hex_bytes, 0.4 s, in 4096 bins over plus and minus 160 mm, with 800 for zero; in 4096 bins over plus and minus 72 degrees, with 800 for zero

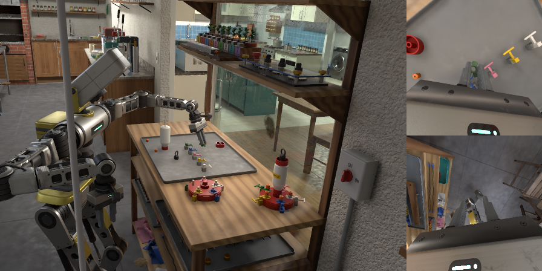R -289 695 1008, 0 100 0, -63 0 -78, 37. L 35 706 1811, 35 93 -14, -47 4 -88, 16. Base. Camera 796, 2 35 94, 100 -5 0

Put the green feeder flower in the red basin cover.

800800800800800800AA5A69D3D85867F813A75EC8800800800
